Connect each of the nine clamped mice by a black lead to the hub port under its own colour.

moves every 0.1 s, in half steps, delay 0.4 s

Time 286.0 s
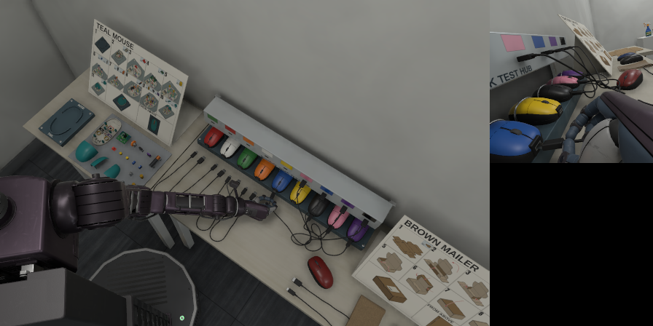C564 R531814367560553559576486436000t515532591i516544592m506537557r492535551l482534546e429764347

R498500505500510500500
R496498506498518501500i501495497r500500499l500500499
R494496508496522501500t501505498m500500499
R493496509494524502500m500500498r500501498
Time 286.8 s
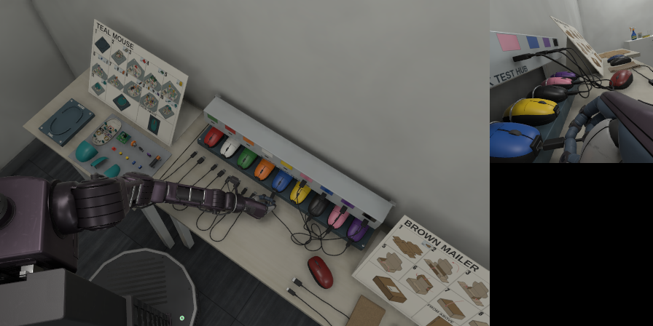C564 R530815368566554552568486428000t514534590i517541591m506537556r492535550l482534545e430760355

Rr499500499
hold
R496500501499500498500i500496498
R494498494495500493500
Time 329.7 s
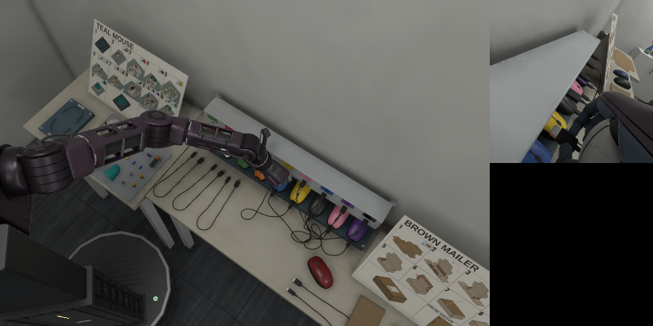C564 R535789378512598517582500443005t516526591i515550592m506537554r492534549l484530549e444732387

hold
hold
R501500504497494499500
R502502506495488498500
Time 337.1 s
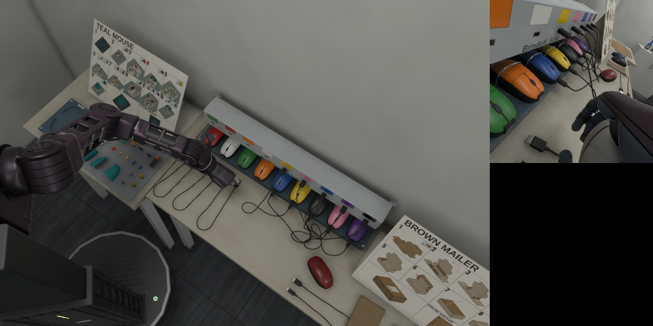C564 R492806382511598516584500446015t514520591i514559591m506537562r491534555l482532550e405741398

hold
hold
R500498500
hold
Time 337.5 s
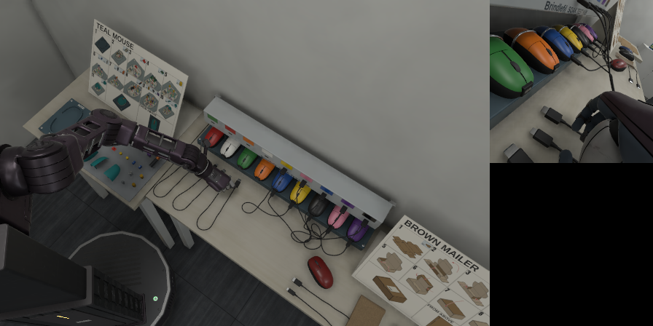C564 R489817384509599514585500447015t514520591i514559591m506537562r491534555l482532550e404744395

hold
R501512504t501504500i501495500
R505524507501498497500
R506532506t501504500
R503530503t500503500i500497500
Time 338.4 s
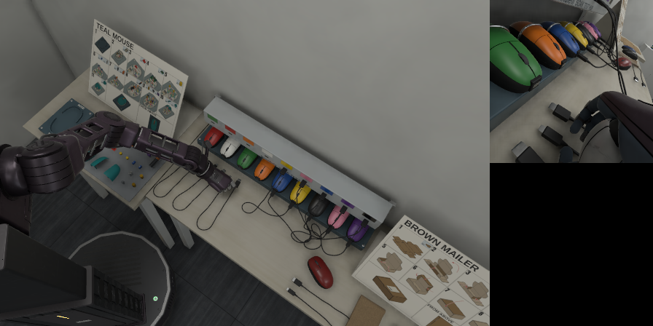C564 R490822385509598515585500448009t514524591i515554591m506537562r491534555l482532550e407745394

Rl501500498
Rt500501500m500500497
Rt500501500i500499500m500500497r500500498l501501498
Rt500501500i500498500
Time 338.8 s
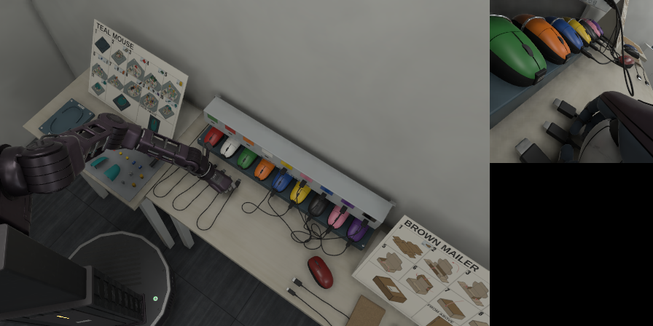C564 R491824385509598515585500448007t515525590i515553591m506537562r491534555l482532550e409746393

Rt500502500m500500498r500501498
Rt500503499i500497499m500500498r500501498l500500499
Rt500503500l500500498
R499500498507500495500
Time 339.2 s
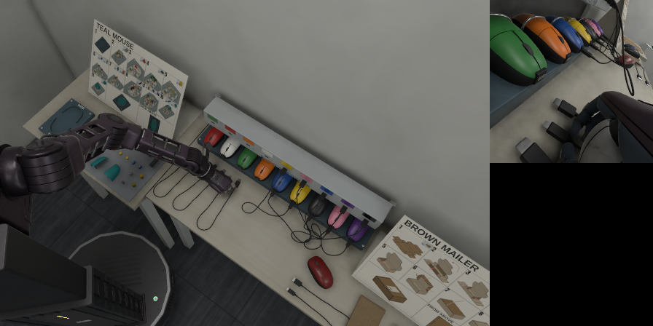C564 R490824385509598515585500448003t515527589i516549590m506537558r492534552l483533547e409746393

R499498498518500490500t500502500i500498500r500501499l500501499
R497498497526500484500r500501499
R497500499531500481500t500502500i500498500m500501499l500501499
R497500499526500483500t500502500i500498500
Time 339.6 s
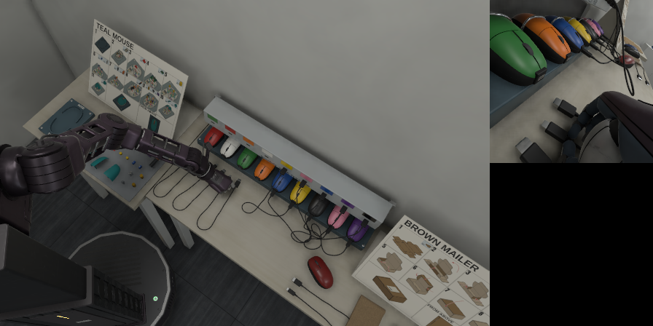C564 R490824385509598515585500448000t515530589i516546590m506537555r492535550l482533545e409746393

R497500499516500490500t500503501i500498501m499500507r500498506l500499506
Ri500497501
Rt499504501
Rt500504500i501496499m500500503
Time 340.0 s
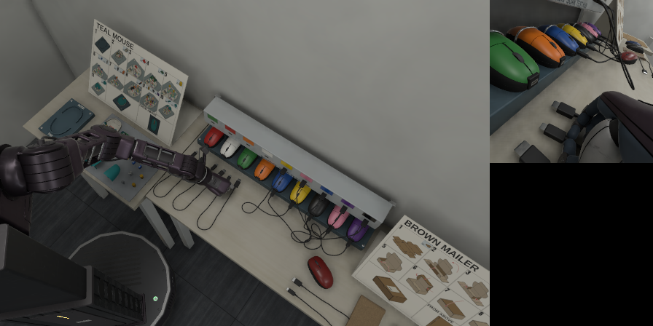C564 R491824385519593531585500448000t515532589i516544590m506537555r492535549l482534544e403752387

Rt500502500i500499500
R500500500t500503498i500497498l500500499
R497492499t500505497i500495497m500500497r500500498l500500498
R496480495i501495497l501500498
R493466487t500504498i501496498r500500497l501500498
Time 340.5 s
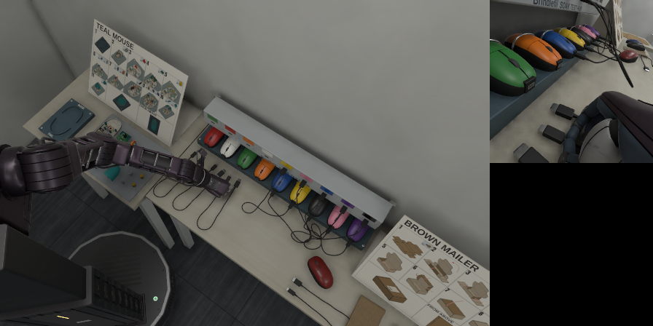C564 R491824385522591535585500448000t515533591i516544592m505536562r492533555l482533550e401755383

R498460475502502499500t500503498i501497498m500500497l501500498
R523466464504506501500r500500498l500500498
R554476456505510502500r500501499
R578484451508512504500r500501499l500501499
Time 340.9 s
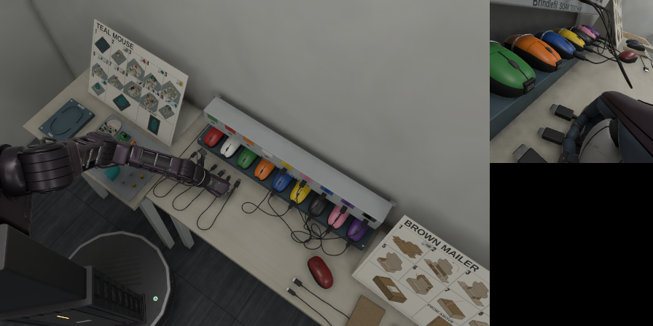C564 R491822385521591535585500448000t515533591i516544592m505536560r492533554l482533549e400755383

R583488454508512506500
R571492473508508504500
R555496493505506502500
R534500513
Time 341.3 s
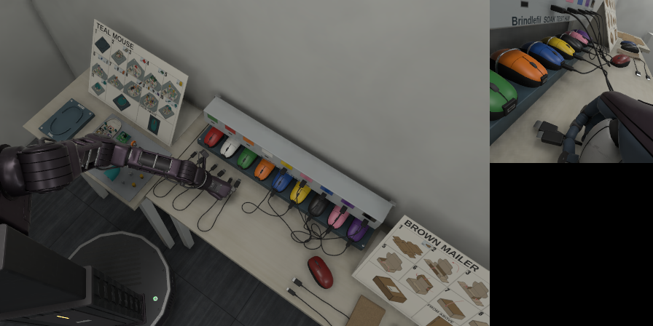C564 R494816380522591536584502445000t515532591i516544592m505537557r492533551l482533547e401755382

R524502519500502500500
R512502517
hold
hold
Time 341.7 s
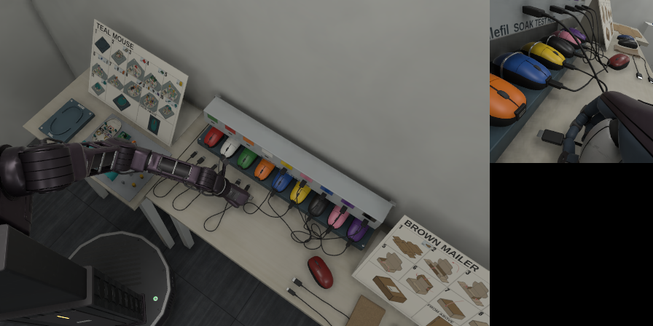C564 R508815374521590539580507441000t515532591i516544592m505536557r492534551l482534546e415755379

hold
R500496500521510505500
R503494503537520508500
R505492502535520509500
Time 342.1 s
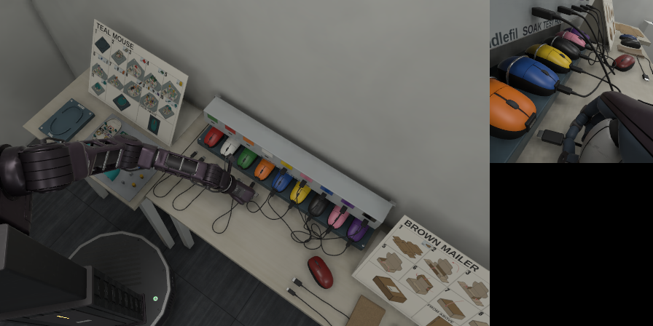C564 R512816377522590539580507440000t515532591i516544592m505536557r492534551l482534546e420753381

R502496506
R501498504
R500500506
R502498506
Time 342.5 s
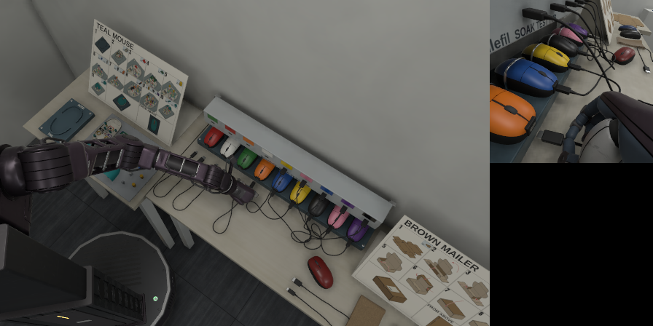C564 R512815377522585547576516436000t515532591i516544592m505536557r492534551l482534546e421753380

R503498508
hold
hold
hold
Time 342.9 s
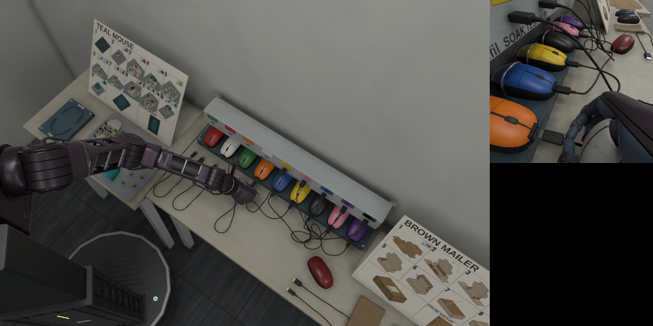C564 R513815378522582552572522435000t515532591i516544592m505536557r492534551l482534546e422752381

hold
hold
R500502500510496492500i500497499
R503502501518494485500
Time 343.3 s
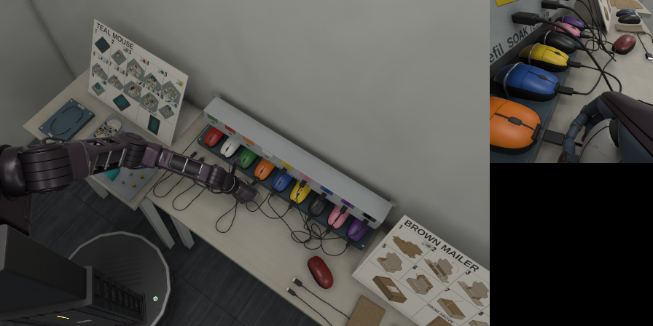C564 R513814379522582552572522435000t515532591i516544591m505536557r492534551l482534546e423752381

R501504502525496481500
R502500506524500483500
R501502510523504486500
R505500513519504487500
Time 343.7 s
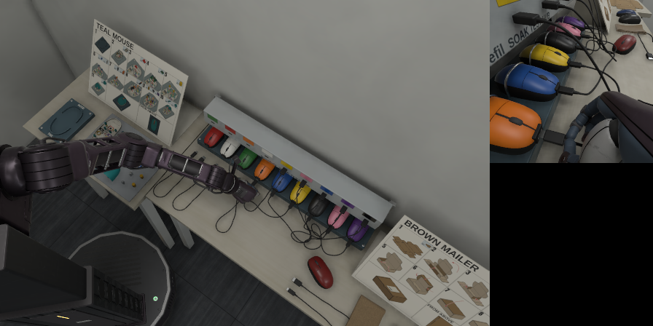C564 R514814379523581554573522435000t514533590i516543591m505536557r492534551l482534546e423752381

R506502517514506491500
R506502517t501504498i501496498m500501499r500501499l500500499
R506500517504504499500m500501498
R505500515r500501498l500500498
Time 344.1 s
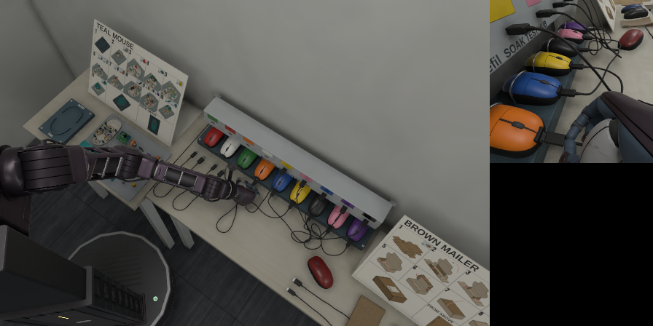C564 R514814380531570565576523439000t514533590i516543591m505536557r492534551l482534546e419757374

Rt501504499m500500498
hold
hold
hold
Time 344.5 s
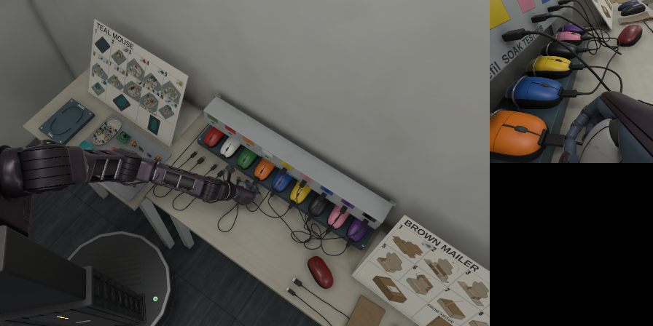C564 R515815381535564568575524439000t514533590i516543591m505537556r492535550l482534545e419758372

R500498506t501503500i500498500
R498498501t500497501i499504501m500500503r500500502l500500501
R497498499t500490502i498512501m500499506r500497503l500499505
R497498499t500488501i498514501m500499506r500499506
R494492496t500487501i498514500m500500503l500500503
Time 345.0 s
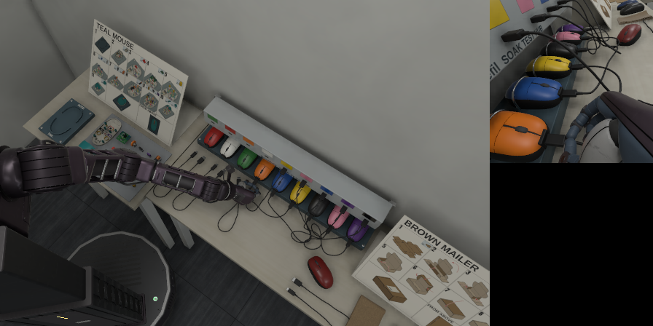C564 R515815381536564568575524438000t514533589i517543590m505537554r492535549l482534544e419758373

R491486493t501491500i499506500m500500503l500500501
R488474489t501497500l500500501
R485464488498498501500t500501500m500500502r500500501
R482466491485492501500i500499500e485492522
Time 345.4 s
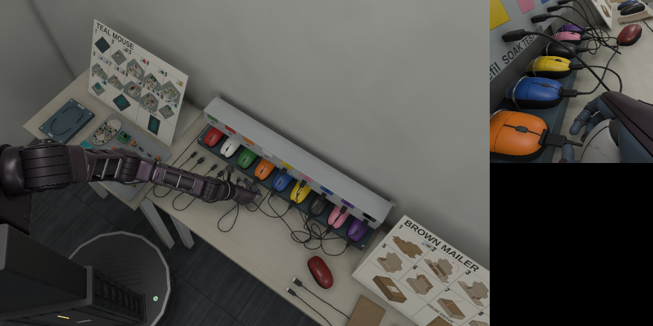C564 R515814381535564569575524439009t514524591i515555592m505536560r492533553l482533548e418759372

R478474499468484500500e483492523
R473486507454476501500e480492522
R468492511446470502500
R469500513443468501500
